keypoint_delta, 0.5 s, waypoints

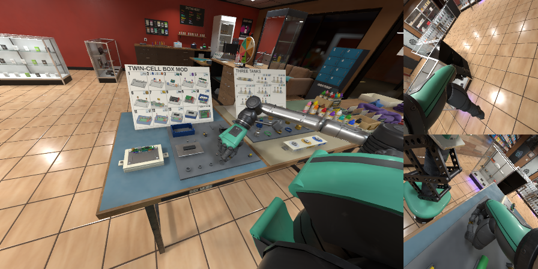R 137 376 367, -3 100 -3, -74 -4 -67, 0, tips 18 35 106, 19 56 108, 6 44 65, -10 42 58, -22 41 53. L -543 101 -4, 0 100 0, 95 0 -31, 96, tips 15 12 123, 21 -106 124, 4 -106 125, -13 -107 122, -28 -104 102. Base. Head -40 30. Camera 398, 5 59 81, 100 -9 0

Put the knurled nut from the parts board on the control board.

R388478508503499495493499517t500502499i500498499m500500500r500500500l501499500 L500500500
